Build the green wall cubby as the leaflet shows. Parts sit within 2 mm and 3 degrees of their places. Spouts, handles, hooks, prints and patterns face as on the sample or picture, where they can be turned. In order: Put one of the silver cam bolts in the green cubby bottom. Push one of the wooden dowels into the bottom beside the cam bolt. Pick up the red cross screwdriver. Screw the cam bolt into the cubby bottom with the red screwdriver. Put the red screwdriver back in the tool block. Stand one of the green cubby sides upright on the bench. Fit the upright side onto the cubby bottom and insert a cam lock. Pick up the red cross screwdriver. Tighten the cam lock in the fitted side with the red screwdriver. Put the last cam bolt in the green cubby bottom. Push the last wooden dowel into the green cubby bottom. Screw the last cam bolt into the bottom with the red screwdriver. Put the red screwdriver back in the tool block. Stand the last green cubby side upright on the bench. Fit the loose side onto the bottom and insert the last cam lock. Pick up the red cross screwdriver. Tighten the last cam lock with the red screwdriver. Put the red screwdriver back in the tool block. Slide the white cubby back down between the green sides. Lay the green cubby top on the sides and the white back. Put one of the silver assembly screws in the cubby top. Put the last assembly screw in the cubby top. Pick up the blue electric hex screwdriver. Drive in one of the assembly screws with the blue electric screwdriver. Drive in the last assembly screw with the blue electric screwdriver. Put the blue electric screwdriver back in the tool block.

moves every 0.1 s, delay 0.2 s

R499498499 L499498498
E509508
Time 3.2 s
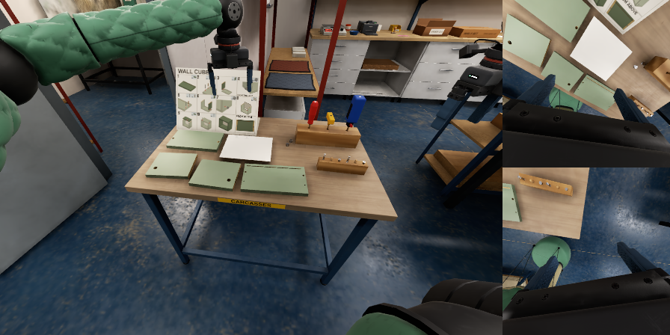C542 R625561355500600500597500523110e687560260 L483563418500600500597500524110e384523339 E485542

E531526
E552545
R499498498 E560551
E545539
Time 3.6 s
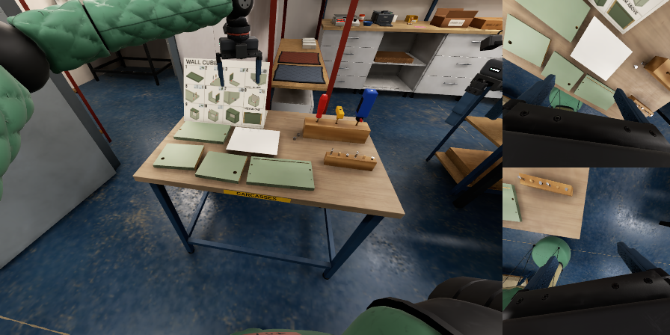C547 R637559343500600500599500514110e690559243 L502561419500600500599500514110e395521351 E491547

L499499499
hold
hold
hold
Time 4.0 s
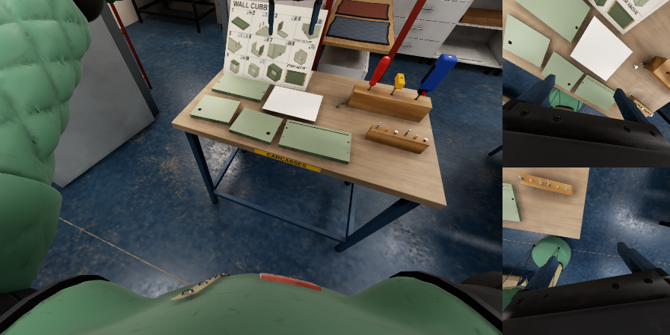C555 R653557322500600500600500498110e689556215 L531559418500600500600500499110e415519367 E500554

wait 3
R499497499 L499496499
R499494499e500494503 L499493499e507498502
R499489499e500489503 L499490499e507494502
R499486499e500484502 L499486498e507490502
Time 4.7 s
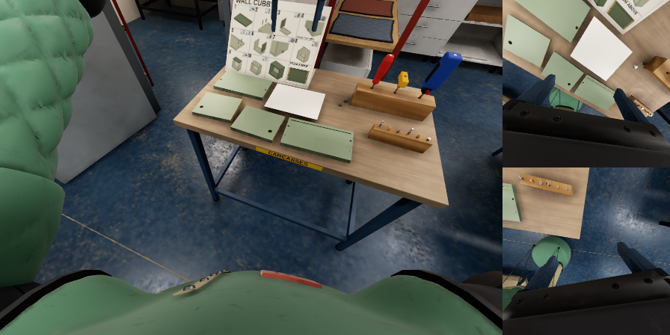C555 R653557322500600500600500498110e689557214 L531559418500600500600500498110e415519367 E500554

R499483498e501482503 L499483498e507487502
R498479499e501479503 L499479499e507483502
R498476499e501476503 L499477499e507481502
R499472499e501473504 L499473499e508479501
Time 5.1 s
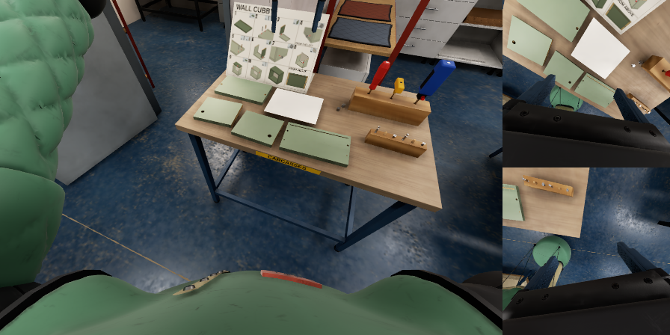C555 R653557321500600500600500498110e689558214 L531559418500600500600500498110e415520367 E500554

R499471499e501476506 L499471499e508480501
R499474499e501478506 L499474498e508482502
R499474499e501476504 L499475499e507480502
R499476498e500475502 L499477499e507480502
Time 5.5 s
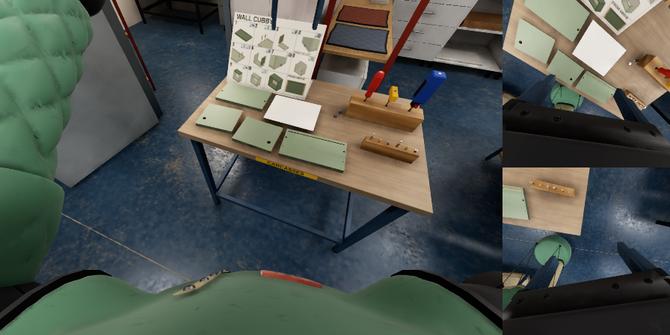C555 R653555322500600500600500498110e689557215 L531557418500600500600500498110e415519367 E500554

R498475498e500476503 L498475499e507480502
R498476499e501476504 L498476498e507481502
R499475499e501475504 L499475499e508480502
R499476499e501475503 L499476499e508481502
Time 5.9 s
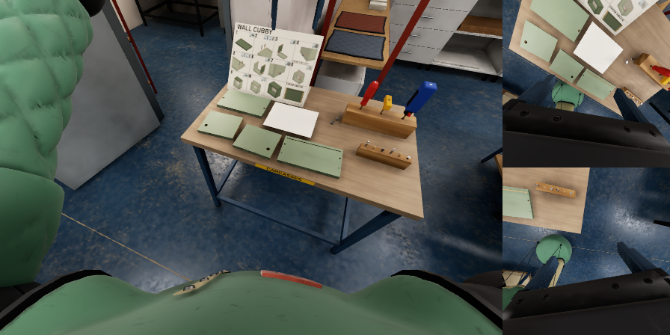C555 R653555321500600500600500498110e689556215 L531557417500600500600500498110e415518367 E500554

R499477499e500476503 L499477499e508481502
R498477499e500476503 L499477498e508481502
R498475498e501475503 L499476498e508480502
R498475498e501475504 L499475498e508480502
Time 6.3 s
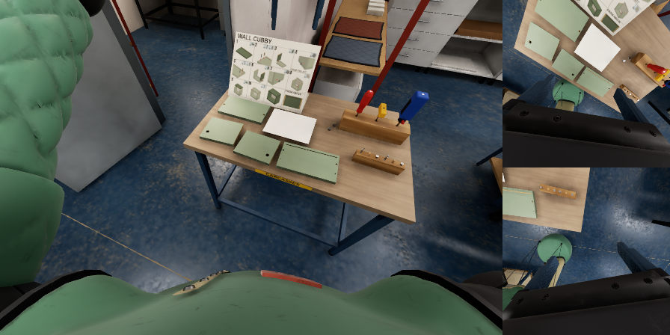C555 R653555321500600500600500498110e689557215 L531558418500600500600500498110e415520367 E500554

R499475498e501476504 L498476499e508481502
R499476499e501476504 L499476499e508481502
R499477499e501476504 L499477499e508481502
R499476499e501475504 L499477499e508481502
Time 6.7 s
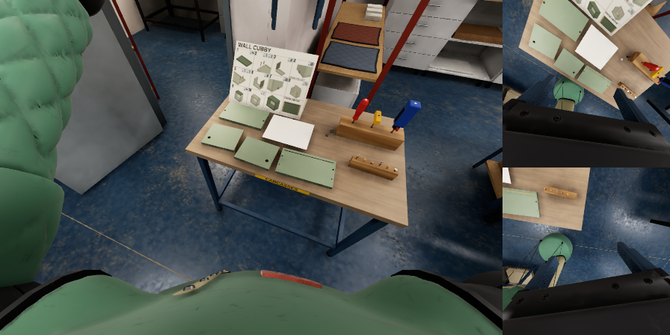C555 R653555321500600500600500498110e689556214 L531557417500600500600500498110e415518367 E500554

R499476499e501475504 L498476498e508481502
R498476499e501476504 L498476498e508481502
R498477498e501477504 L499477499e509482502
R498477498e501477504 L499478499e509483502
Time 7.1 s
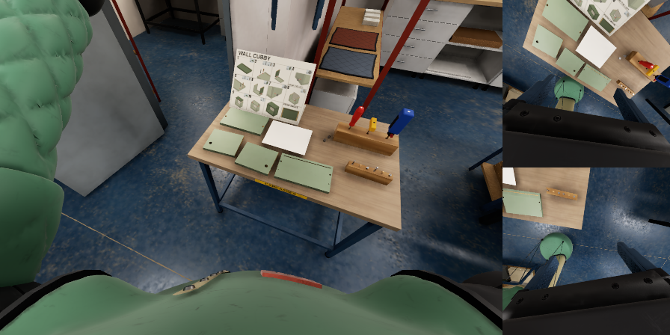C555 R653555321500600500600500498110e689557214 L531557417500600500600500498110e415519367 E500554

R499477499e501478504 L499478498e509483502
R499479499e501479504 L499479498e508484502
R499478499e501478504 L498478499e508483502
R498477498e501477504 L498478499e509482502
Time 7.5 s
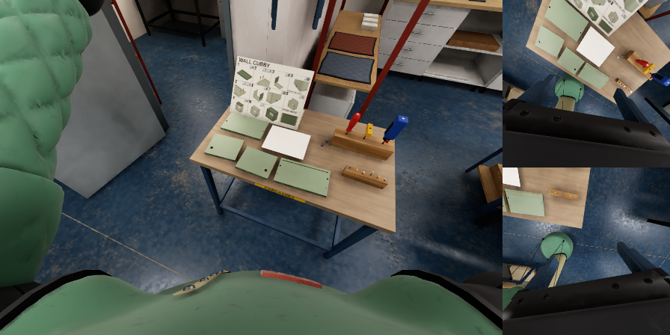C555 R653555321500600500600500498110e689557214 L531557417500600500600500498110e415519367 E500554

R498479498e501478504 L498480498e509484502
R498481498e501480504 L499481498e509486502
R499482499e501481504 L499481499e509486502
R499480499e501480504 L499480499e509485502
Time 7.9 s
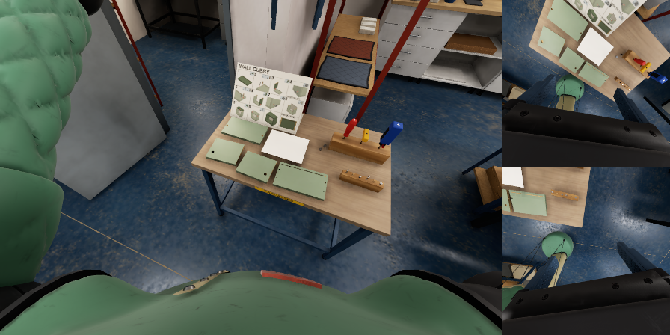C555 R653555321500600500600500498110e689557214 L531557417500600500600500498110e415519366 E500554

R499481499e501480504 L499481498e509486502
R498483498e501482504 L499483498e509487503
R498486498e500481502 L498487499e508488503
R498489499e500484502 L498490499e507492502
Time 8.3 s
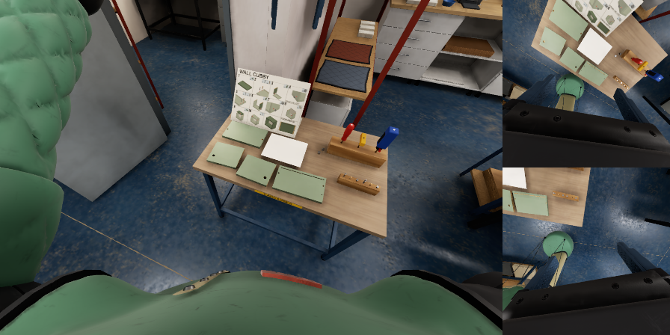C555 R653555321500600500600500498110e689556214 L531557417500600500600500498110e415519366 E500554

R498494498 L498494498
hold
hold
hold
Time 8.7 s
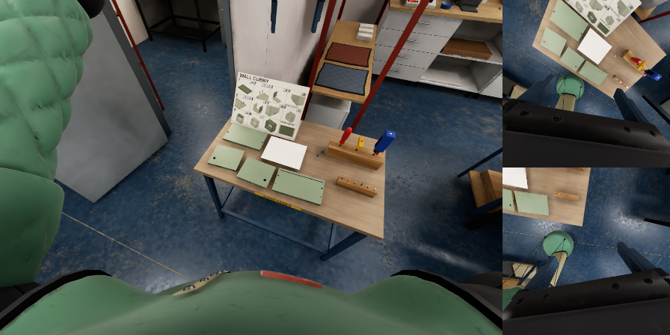C555 R652557321500600500600500498110e689556213 L531559417500600500600500498110e415519367 E500554

hold
hold
B501498498
B505493491
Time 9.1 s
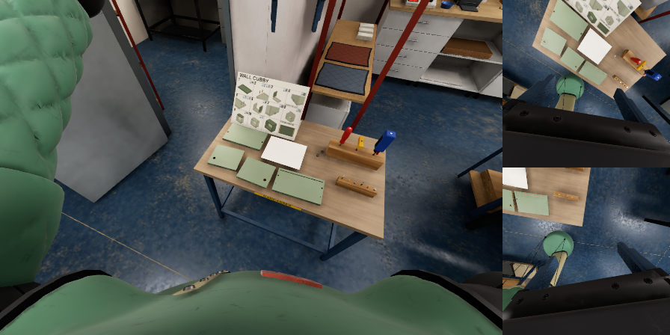C555 R652557321500600500600500498110e689556213 L531559417500600500600500498110e414519366 E500554

B511486482
B516479473
B520472465
B524467459
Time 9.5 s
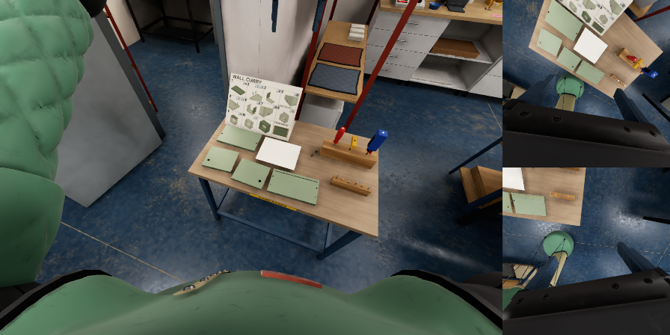C555 R654556321500600500600500498110e690557215 L532558418500600500600500498110e415519366 E500554

B527463454
R498497497 B529460450
B529459448
B528459449
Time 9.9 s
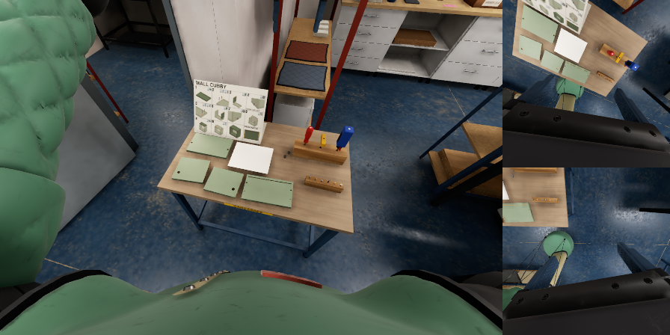C555 R653557321500600500600500498110e689556212 L532559417500600500600500498110e415519366 E500554

B527461451
B525465457
B522470462
B518475468
